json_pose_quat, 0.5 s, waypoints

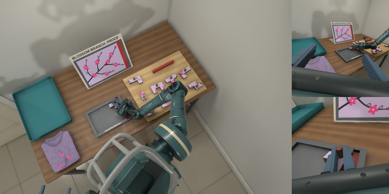R 499 -176 42, 90 22 -38, 25 -97 2, 13. L 261 327 287, 67 -74 -8, -74 -66 -11, 110. Base. Camera 37 -42 1349, 25 -23 -94, -67 -74 0
{"right": {"position": [0.499, -0.176, 0.042], "rotation": [0.062, -0.822, -0.108, -0.555], "gripper": 0.013}, "left": {"position": [0.261, 0.327, 0.287], "rotation": [0.239, 0.655, -0.334, 0.634], "gripper": 0.110}, "base": [0.000, 0.000, 0.000]}

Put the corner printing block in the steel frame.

{"right": {"position": [0.492, -0.177, 0.036], "rotation": [0.057, -0.855, -0.113, -0.503], "gripper": 0.012}}
